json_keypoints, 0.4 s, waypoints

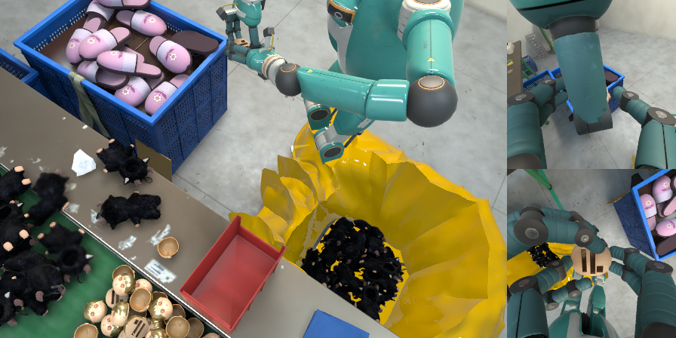R 454 127 1047, 11 1 -99, 37 -93 3, 46, tips 0 -33 145, 12 31 146, -12 30 146. L 449 135 1050, 29 -88 -37, -94 -20 -28, 59, tips 0 38 146, 12 -35 146, -12 -40 147. Camera 616 922 1824, -14 -47 -87, -98 18 6
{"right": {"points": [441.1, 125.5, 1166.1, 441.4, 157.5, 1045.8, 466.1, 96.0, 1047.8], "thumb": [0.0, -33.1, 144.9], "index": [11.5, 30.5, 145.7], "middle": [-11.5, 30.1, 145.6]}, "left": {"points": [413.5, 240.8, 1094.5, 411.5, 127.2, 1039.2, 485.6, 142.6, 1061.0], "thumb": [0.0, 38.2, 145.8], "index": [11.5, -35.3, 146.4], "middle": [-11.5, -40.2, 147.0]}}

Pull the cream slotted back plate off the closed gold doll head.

{"right": {"points": [442.7, 122.8, 1166.2, 445.1, 148.6, 1046.2, 464.5, 100.8, 1047.4], "thumb": [0.0, -0.3, 133.0], "index": [11.5, 6.0, 138.6], "middle": [-11.5, 5.5, 138.5]}, "left": {"points": [414.3, 238.6, 1094.0, 407.9, 124.3, 1037.1, 490.7, 141.5, 1061.5], "thumb": [0.0, 43.9, 145.2], "index": [11.5, -43.0, 146.3], "middle": [-11.5, -42.8, 146.2]}}
